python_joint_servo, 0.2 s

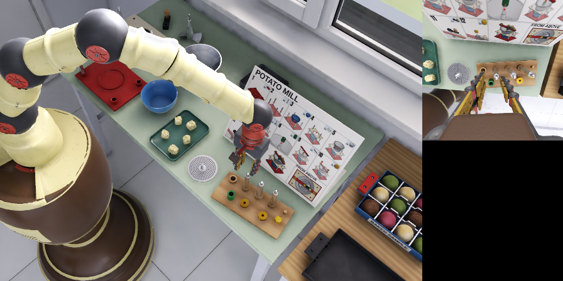R joints 76 30 24 77 0 50 -58, 196 -635 155, 0 2 -100, -30 -95 -2, 36. Torso joints 180. Base. Camera -400 -725 1254, 50 17 -85, 33 -94 0
arm.servo_j([1.318, 0.519, 0.419, 1.343, 0.008, 0.873, -1.018])
arm.gripper.move(0.036)
torso.move(0.180)
base.move(0.000, 0.000, 0.000)

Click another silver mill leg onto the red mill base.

arm.servo_j([1.330, 0.548, 0.412, 1.312, 0.008, 0.875, -1.047])
